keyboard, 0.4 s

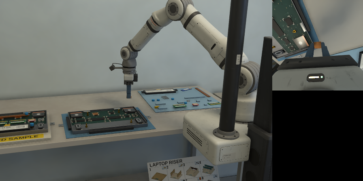R -32 534 1636, 0 100 0, 1 0 100, 25. Base. Camera 1430, 0 30 95, 100 -1 0

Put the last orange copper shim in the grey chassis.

> a60 f4 s70 q12 x6
